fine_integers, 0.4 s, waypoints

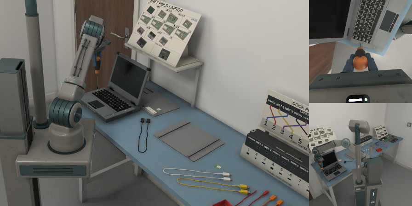R 156 605 211, 3 -2 -100, -52 -86 0, 31. Base. Camera 261 -1290 1013, 11 87 -48, 99 -9 8
15643,60497,21101,30169,-8387,594,3136,0,0,0

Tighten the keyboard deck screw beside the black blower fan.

15607,60126,21149,31399,1473,612,2174,1,3,1
